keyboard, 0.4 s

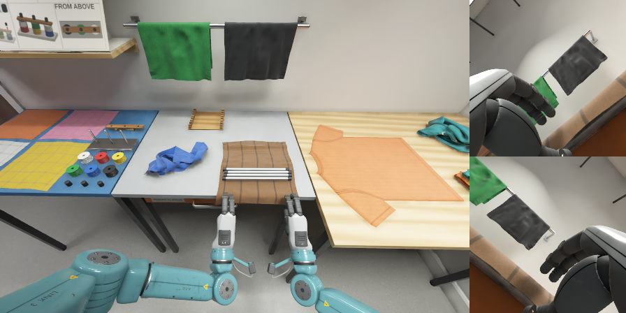R 174 537 309, 1 33 94, 0 -94 33, 44, tips 15 17 124, 21 76 125, 4 76 125. L -18 535 312, 1 33 94, -1 94 -33, 44, tips 15 -17 124, 21 -76 125, 4 -77 125. Base. Head 0 45. Camera 1290, 0 71 71, 100 0 0

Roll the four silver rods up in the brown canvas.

R> f2 w17 i1 x1 L> f2 w17 i1
